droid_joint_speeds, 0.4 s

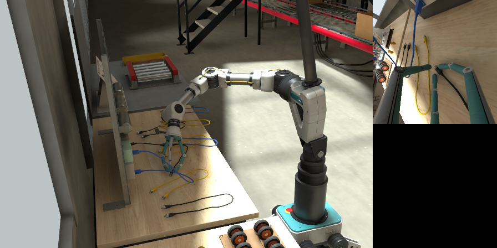R joints 103 39 -107 80 -49 37 -51, 733 24 28, 27 69 -67, -24 -63 -74, 23, tips 0 -18 199, 16 9 199, -16 9 199. Torso joints 211. Base. Camera 963 1562 986, -18 -88 -43, -97 23 -7

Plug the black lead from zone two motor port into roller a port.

[0.05, 0.22, 0.04, 0.15, -0.02, 0.10, -0.02, 0.87, 0.000, 0.000, 0.000, 0.000, 0.000, 0.000, 0.000, 0.000, 0.000, 0.000, 0.000, 0.000, 0.000]
